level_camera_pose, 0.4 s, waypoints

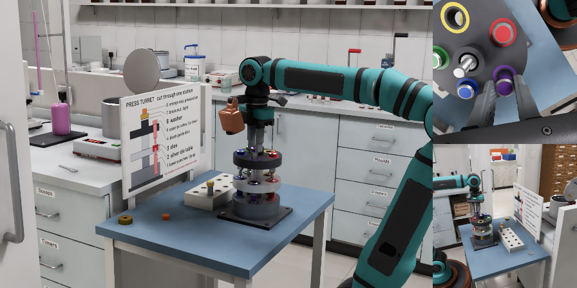R 119 405 1503, 0 100 0, 56 0 -83, 25. Camera 1442, 0 26 97, 100 -1 0
R530601626500600500556500417025

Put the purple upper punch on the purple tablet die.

R530607626500600500556500417000
